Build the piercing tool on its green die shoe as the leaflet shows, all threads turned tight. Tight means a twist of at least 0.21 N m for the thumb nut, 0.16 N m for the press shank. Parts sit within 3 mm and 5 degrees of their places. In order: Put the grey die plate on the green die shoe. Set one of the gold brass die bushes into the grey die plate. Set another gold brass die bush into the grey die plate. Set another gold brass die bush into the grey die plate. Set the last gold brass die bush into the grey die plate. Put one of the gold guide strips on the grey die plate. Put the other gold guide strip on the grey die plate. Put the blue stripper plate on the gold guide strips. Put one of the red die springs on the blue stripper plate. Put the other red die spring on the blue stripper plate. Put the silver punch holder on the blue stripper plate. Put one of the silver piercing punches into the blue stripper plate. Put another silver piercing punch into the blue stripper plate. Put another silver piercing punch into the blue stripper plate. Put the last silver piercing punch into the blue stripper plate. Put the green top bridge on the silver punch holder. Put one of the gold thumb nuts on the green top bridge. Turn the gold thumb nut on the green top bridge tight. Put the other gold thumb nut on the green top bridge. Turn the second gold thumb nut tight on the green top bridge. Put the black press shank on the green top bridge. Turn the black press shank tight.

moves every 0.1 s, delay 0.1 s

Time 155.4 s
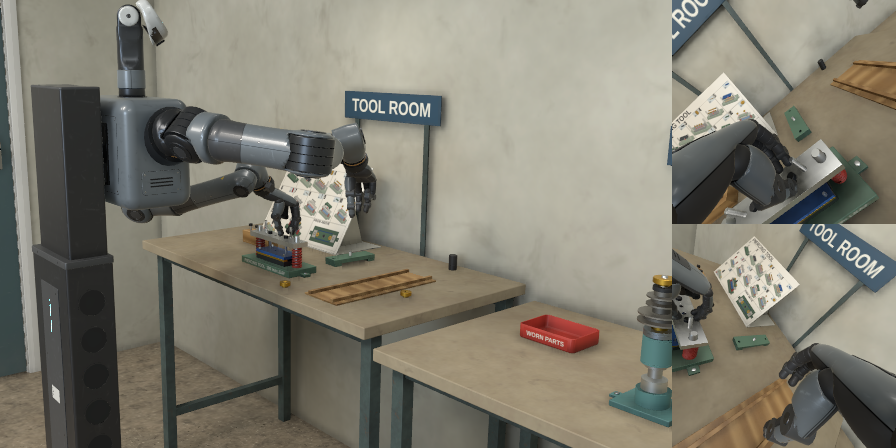C512 R514601755500600500538500593058t516509624i527584625m506584625r487540567e487550644 L465623799503600506423506436018t517471623i525436624m506436625r487459561e361605800

L500498500r500500504
L499487501
L498475505t500501500
L493474520e498492512
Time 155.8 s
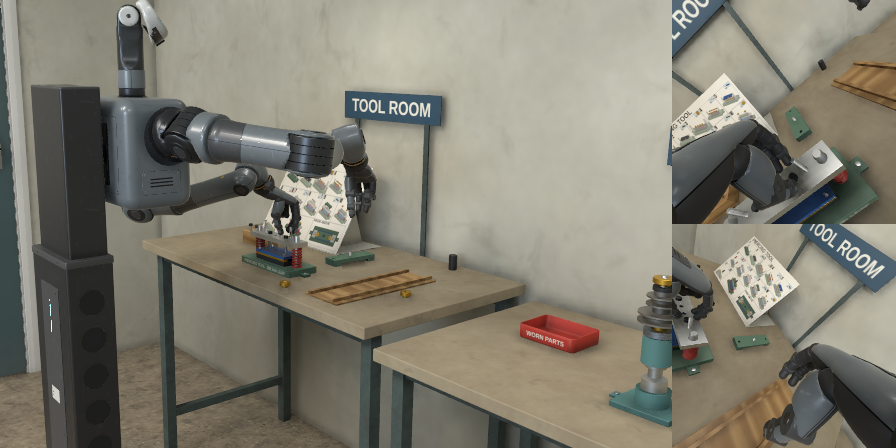C512 R514601755500600500538500593058t516509624i527584625m506584625r487540567e487550644 L465621799502600506423506436018t517470623i525436624m506436625r487460566e362605800

L487479536e488491516
L482488547499500500500e479492515
L481496551e475493513
L481500552e474492512
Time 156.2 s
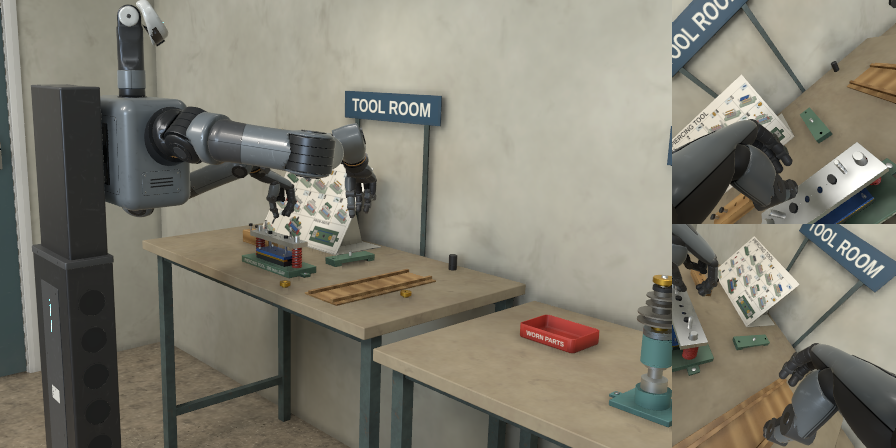C512 R514601755500600500538500593058t516509624i527584625m506584625r487540567e487550644 L460612812503600505423505436019t517471623i525436624m506436625r487460566e357602806

R500500500 L481501551500499499500e476492510
L481501551e478491509
L481500551500500500500
L481500552
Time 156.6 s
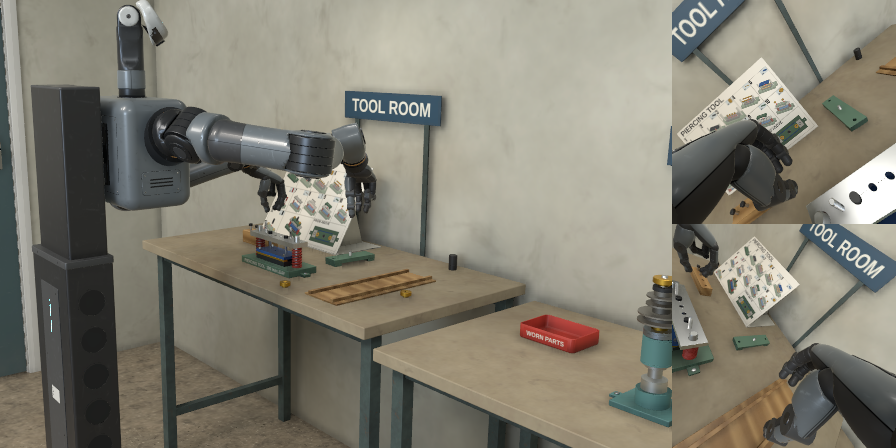C512 R514601755500600500538500593058t516509624i527584625m506584625r487540567e487550644 L452612835503600505424506436019t517471623i525436624m506436625r487460566e347598810

L481500551
L481501551500500499500
L481501551
L481502551499500500500
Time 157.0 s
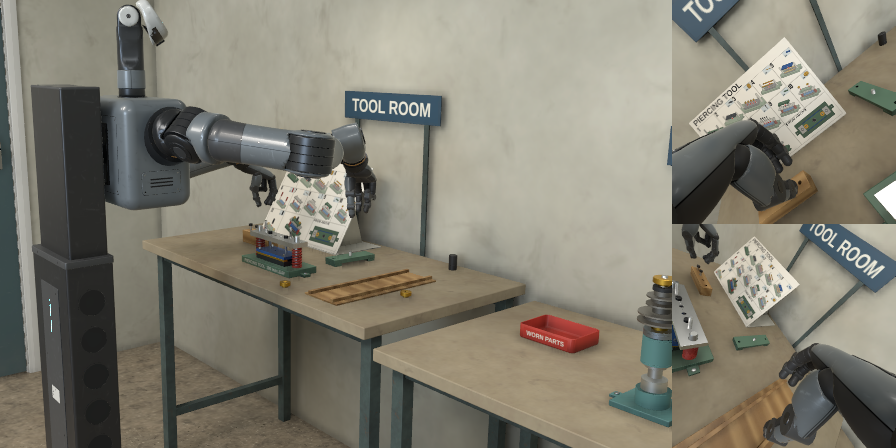C512 R514601755500600500538500593058t516509624i527584625m506584625r487540567e487550644 L443612858504600504423505436019t517471623i525436624m506436625r487460566e341593814

L483507549
L486520541
L489531530
L493531516
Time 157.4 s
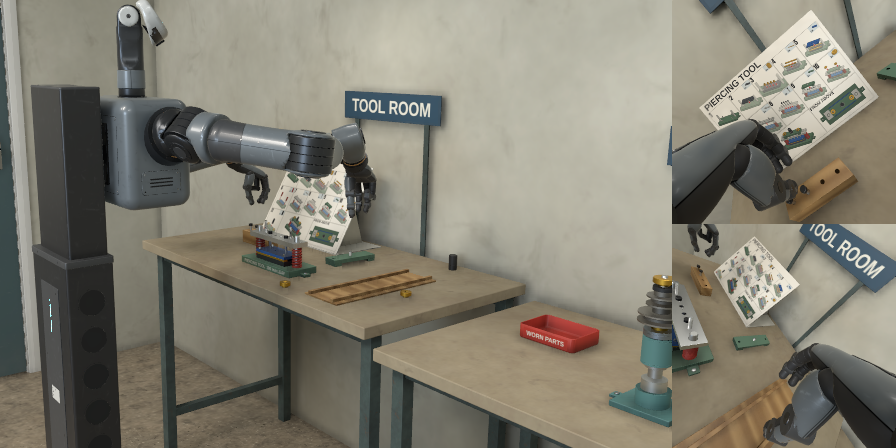C512 R513601755500600500538500593058t516509624i527584625m506584625r487540567e487550644 L436616879504600503423505436019t517471623i525436624m506436625r487460566e340590817

L498524504
L500514499
L500506499
hold
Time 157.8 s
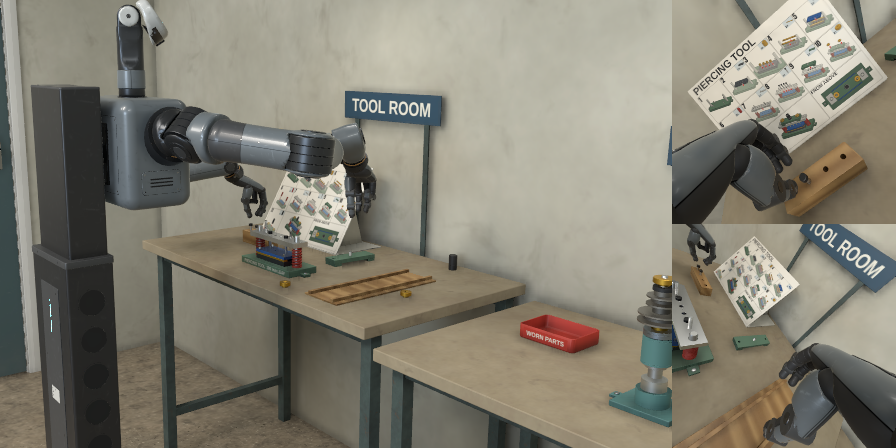C512 R513601755500600500538500593058t516509624i527584625m506584625r487540567e487550644 L434627883503600503423505436019t517471623i525436624m506436625r487460566e340592816

hold
hold
L503508497500500499500
L506516495
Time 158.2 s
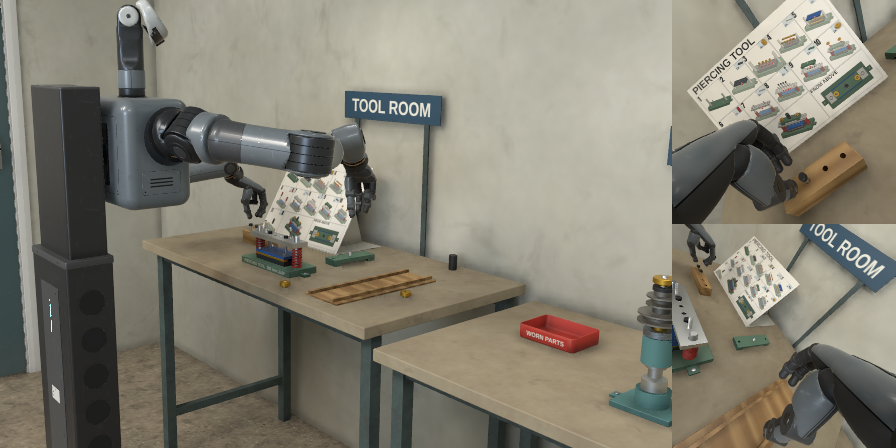C512 R513601755500600500538500593058t516509624i527584625m506584625r487540567e487550644 L434627883504600503423505436019t517471623i525436624m506436625r487460566e340592815

L505519495
L503517497t500497500i500501500m500503500
L500512499t500495500i500503500m500505500
L500505500m500505500
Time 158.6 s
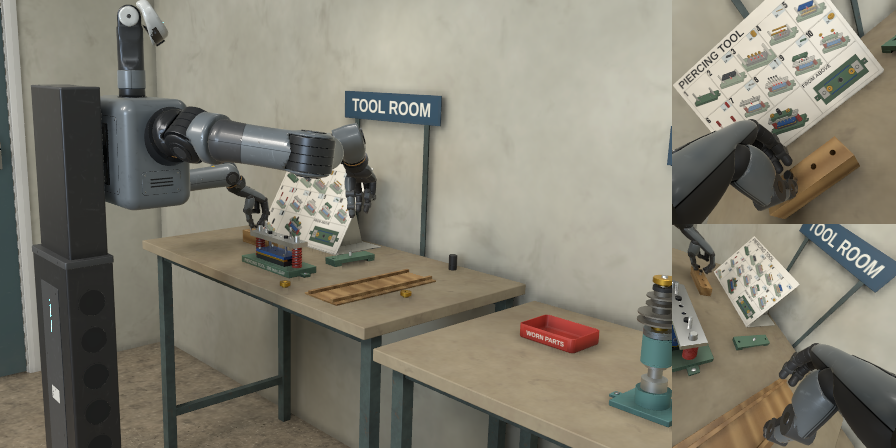C512 R514601755500600500538500593058t516509624i527584625m506584625r487540567e487550644 L436635881504600503423505436017t517470623i525436624m506437625r487460566e341594813

L500502500t500496500i500503500m500505500
Lt500496500i500503500m500505500
Lt500496500i500503500m500505500
Lt500501500i500504501m500503500
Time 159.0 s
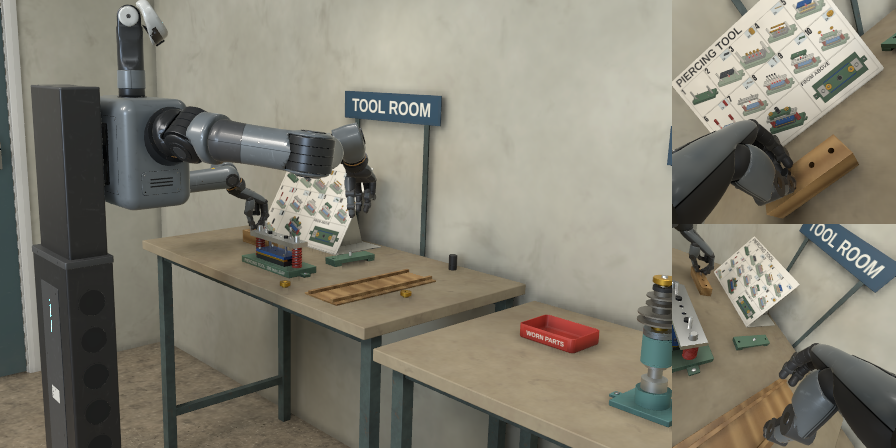C512 R513601755500600500538500593058t516509624i527584625m506584625r487540567e487550644 L436636881504600503423505436007t517466624i525440624m506443625r487460566e341595813

Lt500501500m500500499
Li500505500
Lt500498499i500505499m500501499
Lt501494498i500503498m500504499
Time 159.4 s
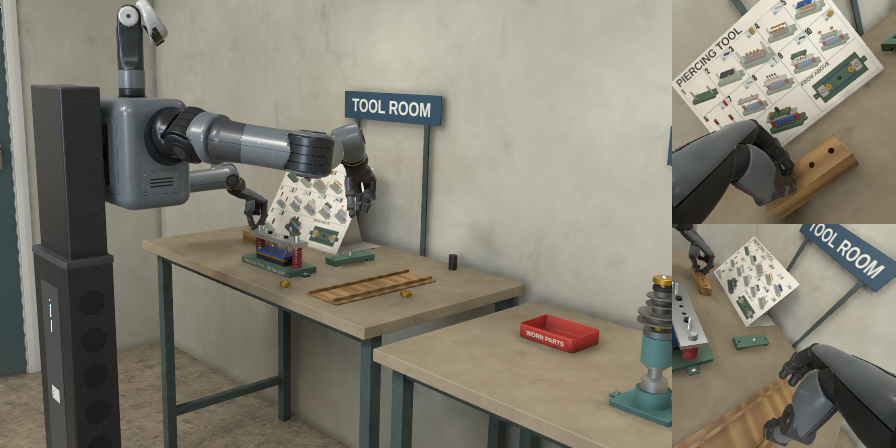C512 R513601755500600500538500593058t516509624i527584625m506584625r487540567e487550644 L436636881504600503423505436007t517467624i524444625m506444624r487460566e341595813

Lt501489497i500503498m500505498r500500498
L500498500t501488497i500503498m500505498r500500497
L500493500t501491498i500503499m500504499
L500483500t501493498i500504499r500500497
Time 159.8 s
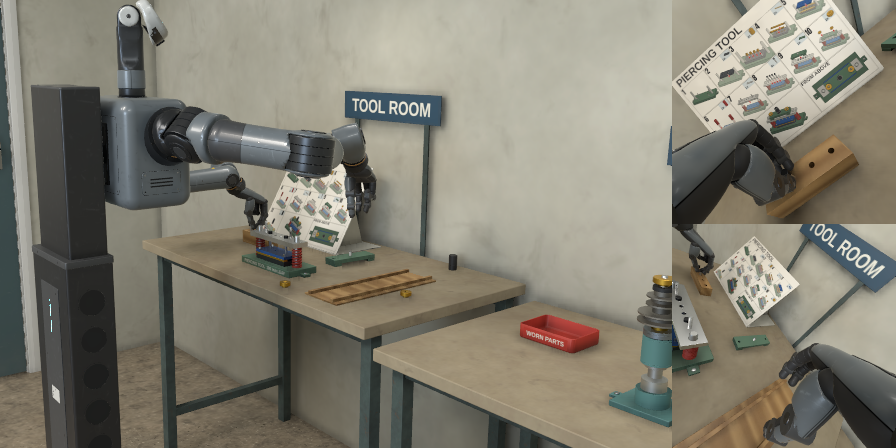C512 R514601755500600500538500593058t516509624i527584625m506584625r487540567e487550644 L436636881504600503423505436004t517465623i524444624m506445624r487460564e341595813

L500472499r500500497
L501460495
L503453489m500504498r500500497
L507456477
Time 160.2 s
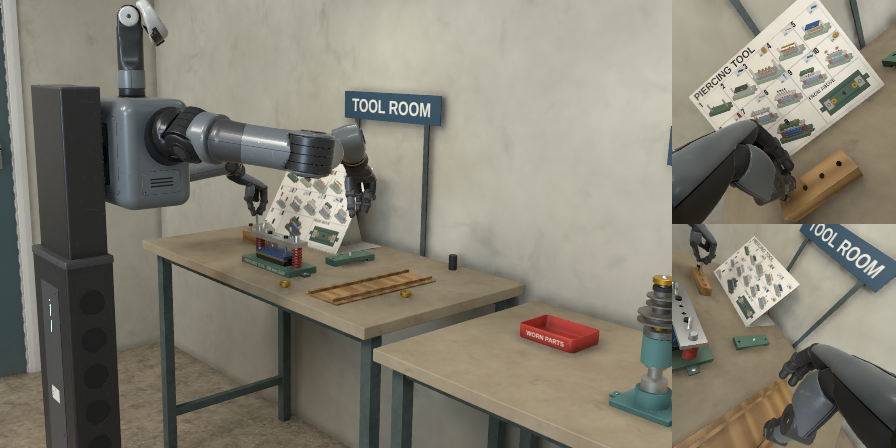C512 R514601755500600500538500593058t516509624i527584625m506584625r487540567e487550644 L436622880504600504423506436004t517465623i524444625m506445625r487460561e340592815

L510463466t500491497m500505497r500499497
L512474457t500490497i500505498
L514482452t500489497m500505497e502503498
L515486450r500499499
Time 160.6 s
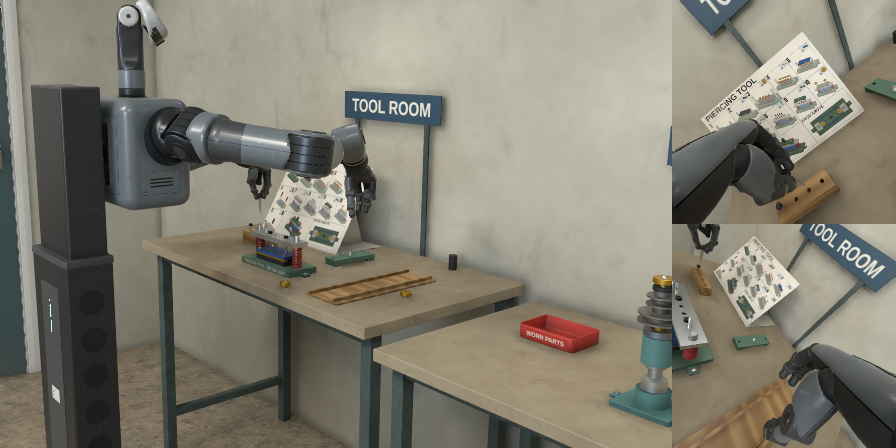C512 R514601755500600500538500593058t516509624i527584625m506584625r487540567e487550644 L441608864505600504423506436004t517465623i524444624m506445624r487459558e340591816

L515487450
L514488449
L514487449t501490497m500506498r500499499
L515487450
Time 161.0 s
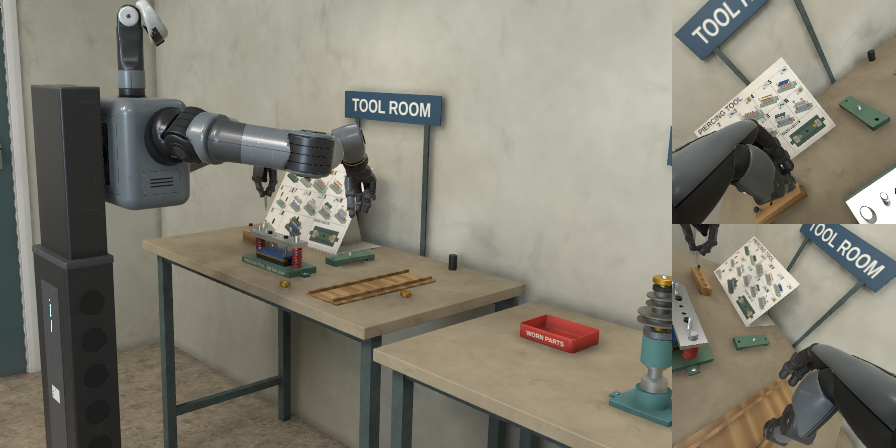C512 R514601755500600500538500593058t516509624i527584625m506584625r487540567e487550644 L447602842505600504423506436004t516465623i524444624m506445624r487458557e344594814

L515488450
L515492449
L514498451
L511515460
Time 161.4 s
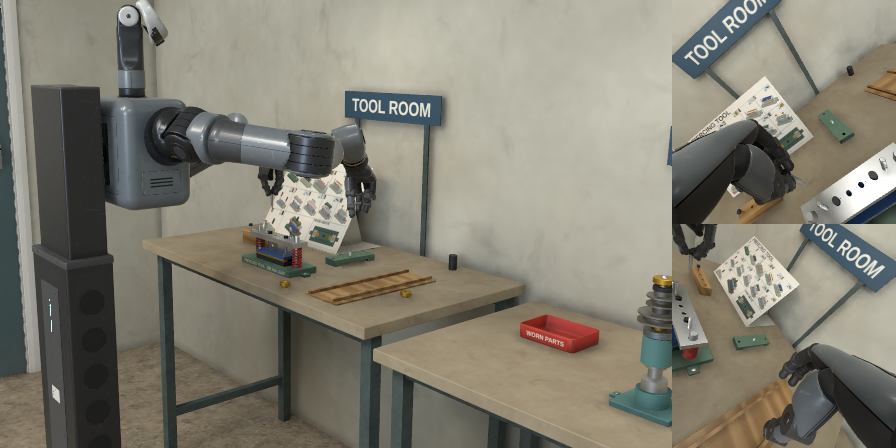C512 R514601755500600500538500593058t516509624i527584625m506584625r487540567e487550644 L454598819505600504423506436004t516465623i524444624m506445625r486458556e353596813

L508530471
L504531485
L501524495t501493498i500503499m500505497
L500514500
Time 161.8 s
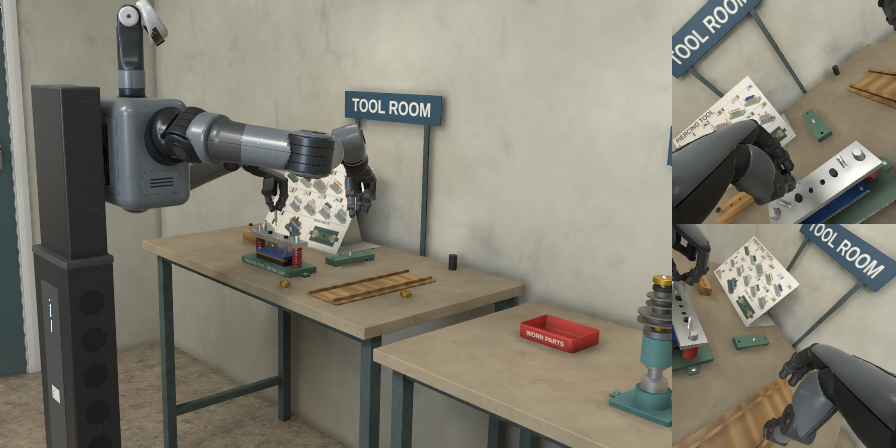C512 R514601755500600500538500593058t516509624i527584625m506584625r487540567e487550644 L457609809504600503423506436004t517465623i524444624m506445625r486458556e355600808

L500506501
L500501500r500500501
hold
hold
hold
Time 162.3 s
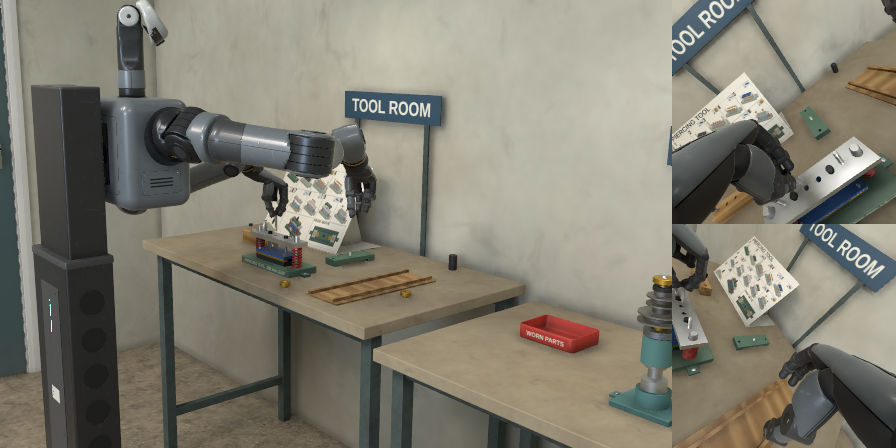C512 R514601755500600500538500593058t516509624i527584625m506584625r487540567e487550644 L457611809505600503423506436004t517465624i524444624m506445624r486458557e354601807

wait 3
L500502500500499502500
L500505500500499503500
L500507500500500502500e501498503
L500509500e498499502
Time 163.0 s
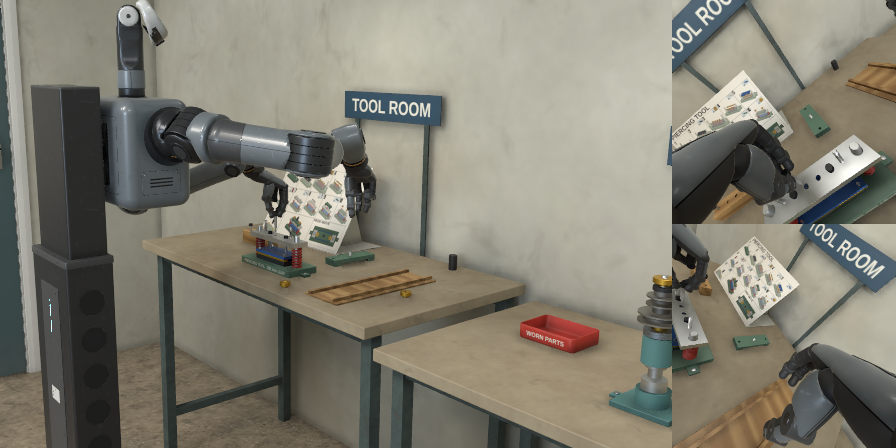C512 R513601755500600500538500593058t516509624i527584625m506584625r487540567e487550644 L457612809502600503424504435004t517465624i524444624m506445624r486458557e355601807

L500510500
L500510499
L500508499
L500506500
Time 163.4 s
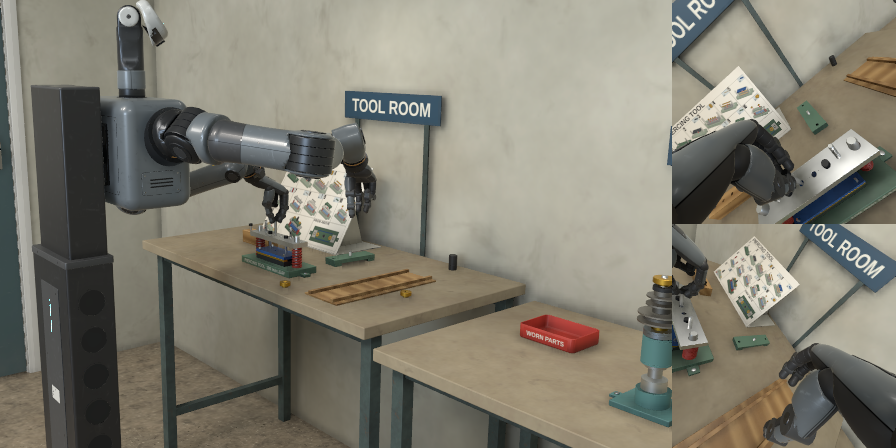C512 R513601755500600500538500593058t516509624i527584625m506584625r487540567e487551644 L457617809501600503424503436004t517465624i524444624m506445624r486458557e354601807

L500504500
hold
hold
hold
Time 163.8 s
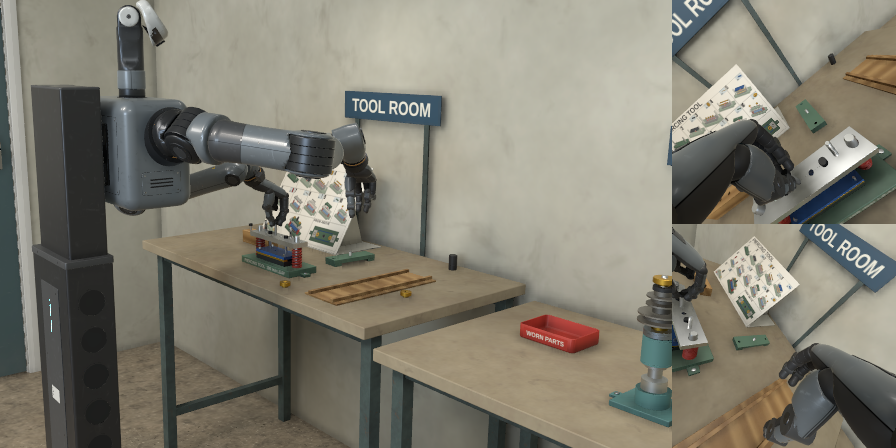C512 R514601755500600500538500593058t516509624i527584625m506584625r487540567e487551644 L457618809502600503424503436004t517465624i524444624m506445624r486458557e353601807

L499506500
L500512500
L500512500
L500509500t499494498i500502499m500504498
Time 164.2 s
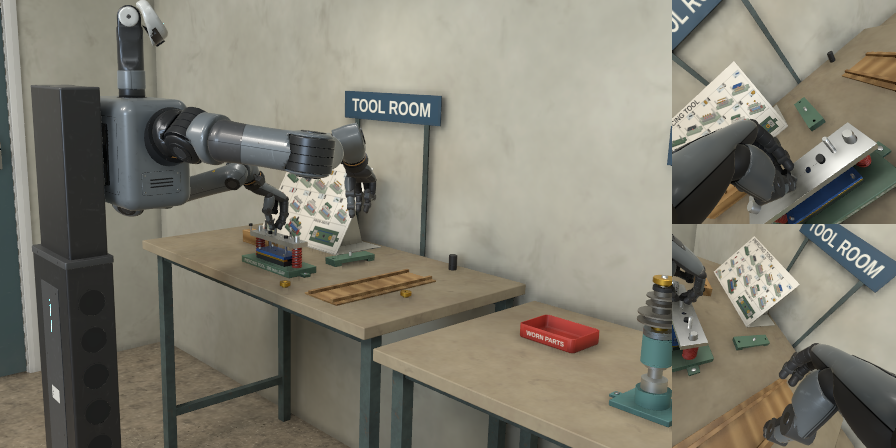C512 R514601755500600500538500593058t516509624i527584625m506584625r487540567e487551644 L457622809501600503424503436004t517465624i524444624m506445624r486458557e352602806

L500506500t500498500i500501500m500501500
Lt500501500i500499500m500499500
Lt500501500i500499500m500499500
L499499500t500502500i500498500m500498500
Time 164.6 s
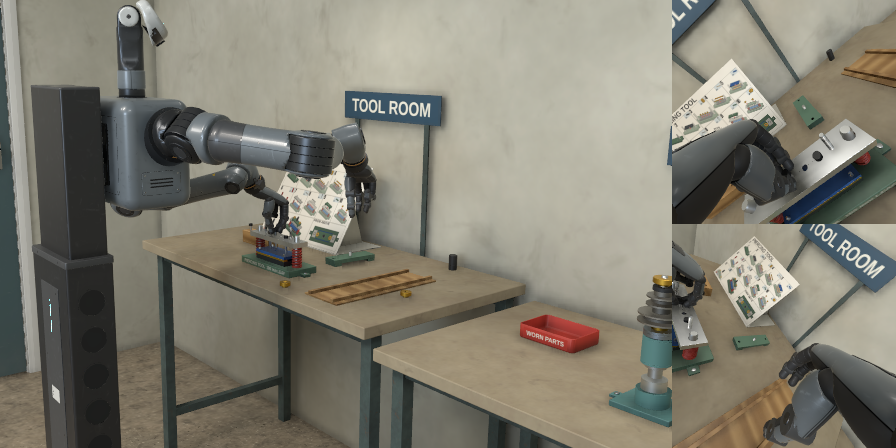C512 R514601755500600500538500593058t516509624i527584625m506584625r487540567e487551644 L457624809501600503424503436007t517467624i524443625m506444625r486458557e351602806

L499498500t500502500i500497500m500498500
L500497500t500505500i501494500m500493500r500501501
Lt500503500m500493500r500501505
L500499500r500502506
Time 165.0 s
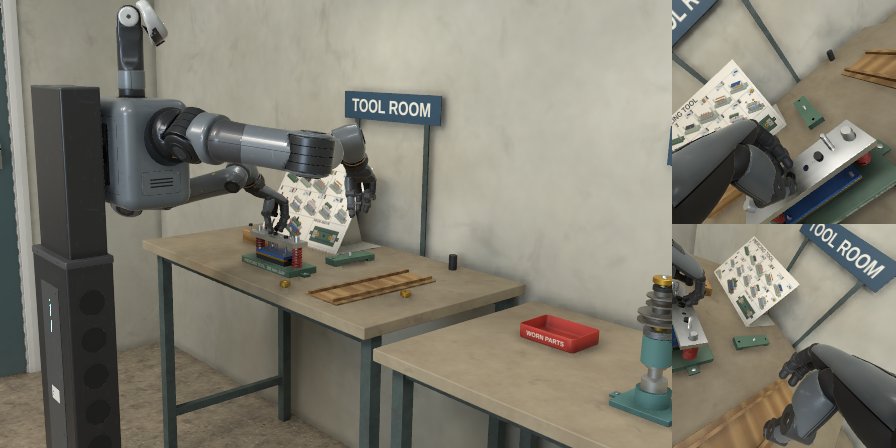C512 R513601755500600500538500593058t516509624i527584625m506584625r487540567e487551644 L457623809502600503424503436014t517470624i525439624m506440624r487458558e351602806

Lr500502506
Lr500501505
L500498500
L500487500t500499500
